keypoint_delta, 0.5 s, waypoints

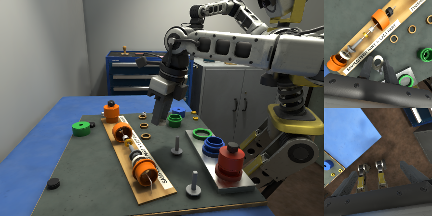R 169 125 1098, 0 100 0, 31 0 95, 110. L 0 225 520, -21 97 12, 52 0 86, 29. Base. Camera 1170, 1 35 94, 100 -3 0

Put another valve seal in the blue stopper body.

R500500500500500500500500500 L620525486506500499502500513 B500500500
